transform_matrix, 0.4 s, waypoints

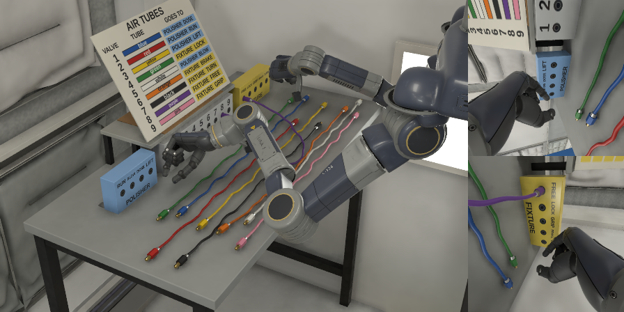R 632 -361 84, 13 -75 -64, 99 17 0, 10, tips 15 29 125, 15 64 126, 6 43 74, -10 41 66, -21 39 60. L 629 279 91, 22 74 -63, -97 22 -8, 9, tips 15 -30 124, 16 -64 125, 6 -44 74, -10 -41 66, -21 -39 59. Base. Camera -170 1330 933, 44 -74 -52, -87 -50 -1
right matrix: -0.105 0.986 0.131 0.632 0.634 0.167 -0.755 -0.361 -0.766 0.004 -0.643 0.084; gripper: 0.010; thumb: 0.015 0.029 0.125; index: 0.015 0.064 0.126; middle: 0.006 0.043 0.074; ring: -0.010 0.041 0.066; little: -0.021 0.039 0.060
left matrix: -0.074 -0.972 0.221 0.629 -0.632 0.217 0.744 0.279 -0.771 -0.085 -0.631 0.091; gripper: 0.009; thumb: 0.015 -0.030 0.124; index: 0.016 -0.064 0.125; middle: 0.006 -0.044 0.074; ring: -0.010 -0.041 0.066; little: -0.021 -0.039 0.059
base: 0.000 0.000 0.000

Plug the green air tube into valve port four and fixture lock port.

right matrix: -0.003 1.000 0.000 0.624 0.643 0.002 -0.766 -0.374 -0.766 -0.002 -0.643 0.044; gripper: 0.009; index: 0.015 0.063 0.125; middle: 0.007 0.043 0.073; little: -0.022 0.040 0.059
left matrix: -0.042 -0.998 0.053 0.622 -0.641 0.067 0.765 0.326 -0.766 -0.002 -0.642 0.043; gripper: 0.010; thumb: 0.015 -0.029 0.124; index: 0.015 -0.064 0.125; middle: 0.006 -0.044 0.075; ring: -0.010 -0.041 0.065; little: -0.021 -0.039 0.060
